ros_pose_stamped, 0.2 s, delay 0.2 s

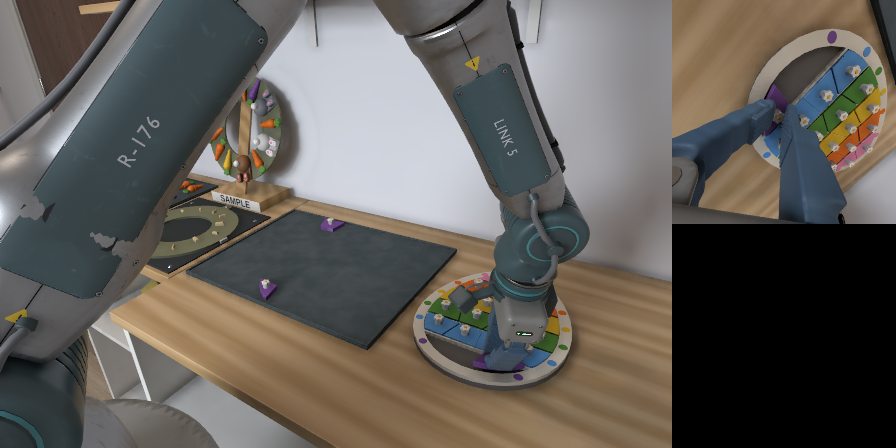R 543 164 37, 4 28 -96, 37 89 27, 13. Base. Camera 226 -283 496, 19 88 -43, 97 -24 -7
pose: {position: {x: 0.5426, y: 0.1636, z: 0.0373}, orientation: {x: -0.190, y: -0.971, z: -0.142, w: 0.005}}
gripper: {position: 0.0126}
base: {forward: 0.0000, left: 0.0000, turn_left: 0.000}

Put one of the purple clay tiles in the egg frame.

pose: {position: {x: 0.5465, y: 0.1608, z: 0.0329}, orientation: {x: -0.188, y: -0.969, z: -0.160, w: -0.006}}
gripper: {position: 0.0078}
base: {forward: 0.0000, left: -0.0001, turn_left: 0.000}
